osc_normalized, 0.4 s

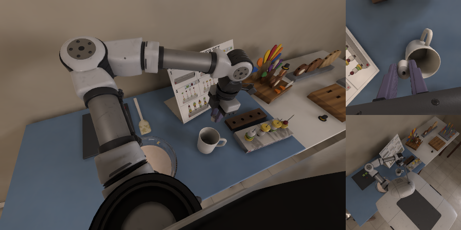R 487 -309 166, 0 1 -100, -100 4 0, 20. Base. Head -22 52. Camera 239 -28 606, 57 -23 -79, -38 -93 0

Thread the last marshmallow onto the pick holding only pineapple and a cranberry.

[-0.423, -0.533, 0.000, -0.010, -0.014, 0.001, 0.67, 0.000, 0.000, 0.000, 0.000, 0.000]
